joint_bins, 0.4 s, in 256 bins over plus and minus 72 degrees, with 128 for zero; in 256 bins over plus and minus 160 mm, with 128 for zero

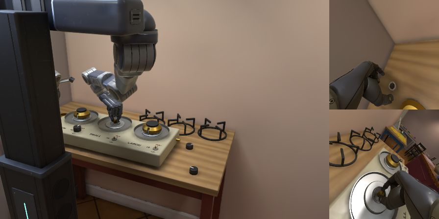R joints -42 58 -34 29 7 -113 144, 445 91 111, 0 0 -100, 1 -100 0, 5, tips 13 32 124, 16 59 126, 6 45 63, -10 43 56, -22 42 51. L joints 61 60 -87 46 34 -46 56, 562 566 67, 0 0 -100, -64 -77 0, 39, tips 15 -9 124, 15 -84 126, 6 -44 74, -10 -40 66, -22 -40 59. Torso joints 693. Base. Camera -564 -544 637, 87 32 -37, 36 -93 3

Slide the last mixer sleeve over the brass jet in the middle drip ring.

138 115 113 160 120 128 98 33 126 118 129 126 139 130 128 128 129 128 127 129 128 128 129 128 128 128 128 128 128 128 104 128 128 128 128 128 128 128 128 128 128 128 128 128 128 128 128 128 128 128
